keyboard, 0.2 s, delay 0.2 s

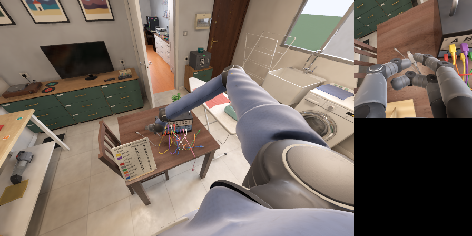R -206 796 700, -34 74 58, 94 32 13, 0, tips 0 -15 168, 15 10 176, -15 -25 119. Base. Camera 1738, 0 69 72, 100 0 0

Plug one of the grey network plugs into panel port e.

> d31 r9 s6 k1 e3 j2
